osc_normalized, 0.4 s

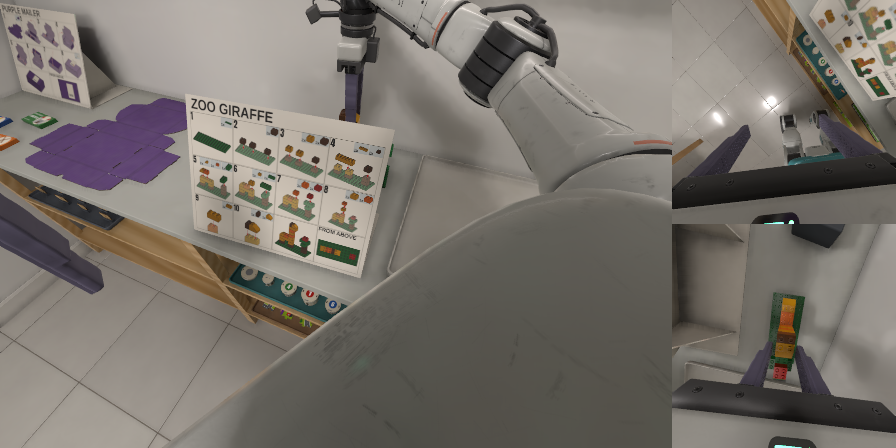R 581 -440 177, -1 -1 -100, 61 -79 0, 42. L 346 138 295, 0 0 -100, 0 -100 0, 128. Base. Head -37 52. Camera 130 -46 500, 49 -37 -78, -60 -80 0

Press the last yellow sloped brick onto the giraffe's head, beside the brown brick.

[-0.003, -0.001, 0.066, 0.000, 0.000, 0.000, 0.34, 0.000, 0.000, 0.000, 0.000, 0.000, 0.000, -1.00, 0.000, 0.000, 0.000, 0.000, 0.000]
